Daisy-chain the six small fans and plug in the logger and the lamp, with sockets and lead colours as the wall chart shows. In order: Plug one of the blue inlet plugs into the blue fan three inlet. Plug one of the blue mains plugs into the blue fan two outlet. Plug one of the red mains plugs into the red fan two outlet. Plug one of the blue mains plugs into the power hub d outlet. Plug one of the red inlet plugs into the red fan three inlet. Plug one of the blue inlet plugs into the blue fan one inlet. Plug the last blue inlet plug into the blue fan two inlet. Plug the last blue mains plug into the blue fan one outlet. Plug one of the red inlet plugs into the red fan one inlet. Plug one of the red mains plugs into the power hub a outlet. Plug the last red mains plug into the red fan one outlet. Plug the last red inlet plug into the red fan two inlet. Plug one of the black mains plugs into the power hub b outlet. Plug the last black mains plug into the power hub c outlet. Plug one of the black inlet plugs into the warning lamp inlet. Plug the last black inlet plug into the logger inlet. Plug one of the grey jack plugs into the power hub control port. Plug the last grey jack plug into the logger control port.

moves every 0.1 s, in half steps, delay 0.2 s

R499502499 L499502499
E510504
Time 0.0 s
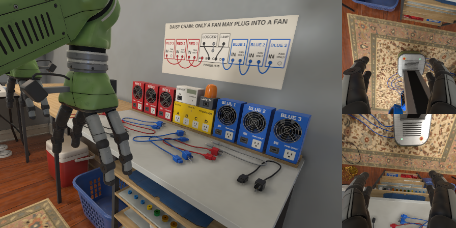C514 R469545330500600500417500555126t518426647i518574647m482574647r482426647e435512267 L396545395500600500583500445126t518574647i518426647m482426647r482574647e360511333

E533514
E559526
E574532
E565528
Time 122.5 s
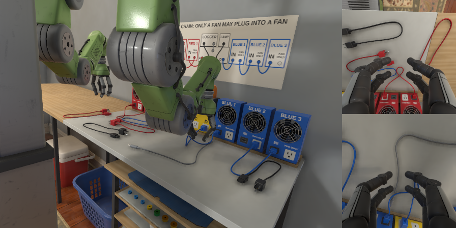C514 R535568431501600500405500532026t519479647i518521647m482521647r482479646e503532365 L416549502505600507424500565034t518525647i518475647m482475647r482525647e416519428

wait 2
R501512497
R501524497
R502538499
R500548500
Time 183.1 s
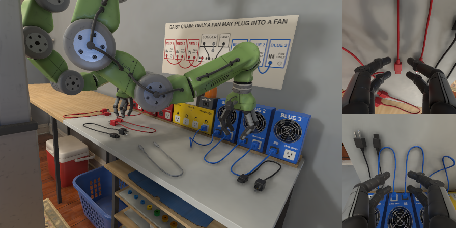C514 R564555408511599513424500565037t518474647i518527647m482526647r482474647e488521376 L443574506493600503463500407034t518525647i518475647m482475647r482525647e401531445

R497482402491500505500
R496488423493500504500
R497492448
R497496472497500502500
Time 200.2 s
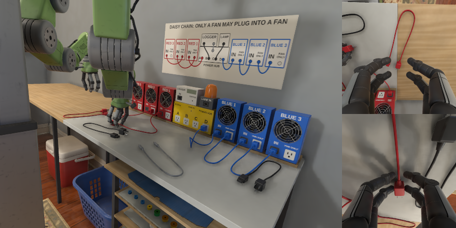C514 R439583491484598508456500410012t518488647i518516647m482519647r482481647e461524410 L392549531506600507425500566035t518525647i518475646m482475647r482525646e391511452

Rt500506500i500495500
Rt500506500i500495500
Rt500506499i500494500
Rt500506499i500493499
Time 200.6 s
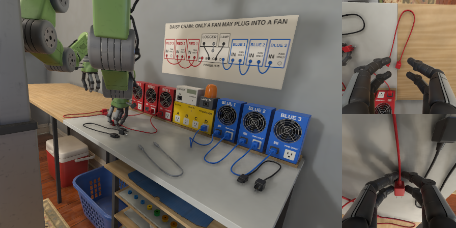C514 R439583491484598508456500410002t518494647i518512647m482520647r482481646e461524410 L392549531506600507425500566035t518525647i518475646m482475647r482525646e391511452

Rt500504498i500496498
Rt500515492i500480490m500483494r500517494
Rt500526484i500466479m500467484r500532484
Rt500532478i500457469m500459475r500541475
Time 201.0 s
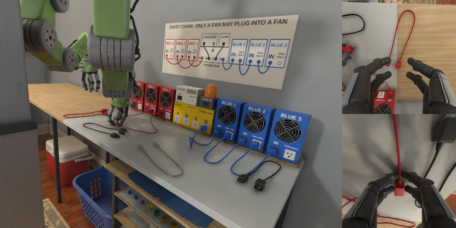C514 R439583491484598508456500410001t518495648i518511648m482520647r482481646e461524410 L392549530506600507425500566035t518525647i518475646m482475647r482525646e391511452

R499496498t500528482i500461474m500462479r500536479
R499486498t500520488i500469482m500471486r500528486
R501470497500502500500t501515492i500478489m500478491r500520491
R500454496500508500500t501514493i500480491m500480493r500518493
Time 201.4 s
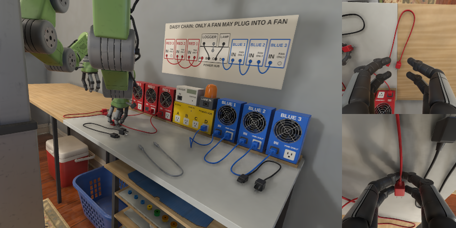C514 R439582491484598508456500410000t518498646i518508646m482518646r482484645e461524410 L392549531506600507425500566035t518525647i518475646m482475647r482525646e391511452

R507438496500518500500t501516492i500478489m500478491r500520492
R519424493500534500500t500519489i500473485m500474488r500524489
R541424494500548500500t500521487i500470482m500470485r500528486
R566436493500558500500t500524485i500466479m500466482r500532483
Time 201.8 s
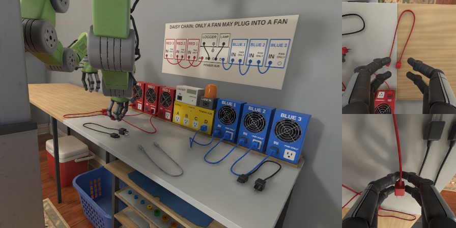C514 R440572491485598510448500414000t518498647i518508646m482518646r482484646e461522409 L392549531506600507425500566035t518525647i518475646m482475647r482525646e391511452

R583456494500564500500t501526483i500463475m500463479r500535480
R588474496498568501500t501528480i500460471m500460476r500538476
R587488497498570501500
R586494499500570500500
